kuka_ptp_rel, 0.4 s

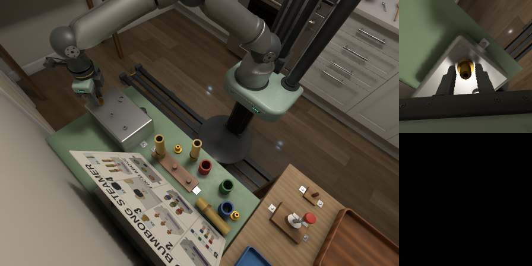R joints 39 50 25 63 -20 71 -150, 630 -289 120, 0 0 -100, -71 -71 0, 33. Torso joints 510. Camera 759 230 713, -42 -26 -87, -68 73 11

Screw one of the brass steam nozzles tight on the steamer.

PTP_REL {A1 2.12, A2 0.90, A3 4.22, A4 -0.19, A5 -3.15, A6 0.83, A7 -20.04}
GRIP(0.0)
